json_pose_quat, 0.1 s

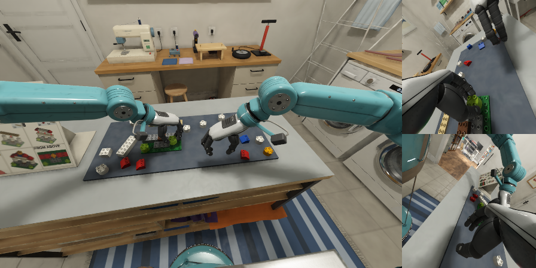R 411 -99 962, 0 0 -100, 18 98 0, 42, tips 15 18 124, 24 75 125, 7 75 125. L 516 58 927, 0 0 -100, -55 84 0, 24, tips 16 -26 124, 25 -64 125, 6 -65 124. Base. Head -7 47. Camera 165 -10 1316, 68 -8 -73, -12 -99 0
{"right": {"position": [0.411, -0.099, 0.962], "rotation": [0.002, 0.089, 0.996, -0.001], "gripper": 0.042, "thumb": [0.015, 0.018, 0.124], "index": [0.024, 0.075, 0.125], "middle": [0.007, 0.075, 0.125]}, "left": {"position": [0.516, 0.058, 0.927], "rotation": [0.002, 0.285, -0.959, 0.002], "gripper": 0.024, "thumb": [0.016, -0.026, 0.124], "index": [0.025, -0.064, 0.125], "middle": [0.006, -0.065, 0.124]}, "base": [0.000, 0.000, 0.000], "head": [-0.120, 0.822]}

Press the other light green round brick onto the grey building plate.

{"left": {"position": [0.518, 0.066, 0.957], "gripper": 0.009, "thumb": [0.019, -0.051, 0.116], "index": [0.022, -0.049, 0.120], "middle": [0.006, -0.056, 0.121]}, "head": [-0.117, 0.822]}
